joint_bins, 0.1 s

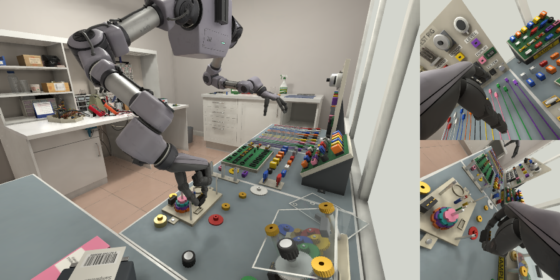R joints -26 59 89 113 -47 -121, 319 -478 90, 41 0 -91, 17 98 7, 12, tips 14 28 124, 22 64 125, 5 45 62, -12 42 56, -28 40 51. L joints -46 20 133 -4 -36 23, 290 320 190, 24 0 -97, -97 0 -24, 96, tips 15 12 123, 26 -105 124, 5 -106 125, -16 -106 122, -40 -102 103. Torso joints 575. Base. Camera 576 -824 391, -52 80 -31, 84 54 -1

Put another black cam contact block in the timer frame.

120 131 136 131 137 131 0 128 128 128 128 128 128 128 128 128 128 128 128 128 128 128 128 128 128 128 128 129 255 128 128 128 128 128 128 128 128 128 128 128 128 128 128 128 128 128 128 128
